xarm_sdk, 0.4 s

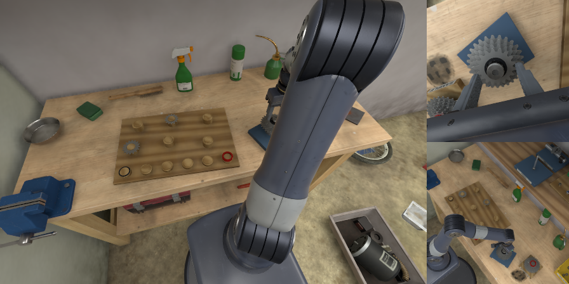R 417 -250 127, 0 0 -100, 9 100 0, 57. Camera 10 131 668, 55 -17 -82, -30 -95 0
arm.set_servo_cartesian([416.6, -249.6, 127.1, 179.9, 0.2, 175.0])
arm.set_gripper_position(442)

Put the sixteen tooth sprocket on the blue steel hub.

arm.set_servo_cartesian([427.5, -179.9, 136.6, 180.0, 0.1, 179.3])
arm.set_gripper_position(606)
